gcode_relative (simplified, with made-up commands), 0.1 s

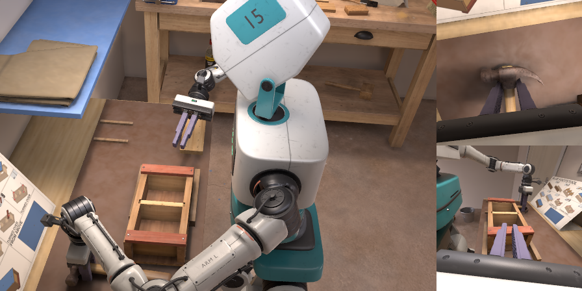R 302 -182 997, 24 93 -29, 97 -25 0, 14. L 504 202 866, 4 -7 -100, -3 -100 7, 31. Base. Camera 201 921 1974, -1 -75 -66, -100 -4 6

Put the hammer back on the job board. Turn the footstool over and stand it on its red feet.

T2 G91 G1 X-1.3 Y0.4 Z2.0 A0.1 B0.5 C0.0 S1.5
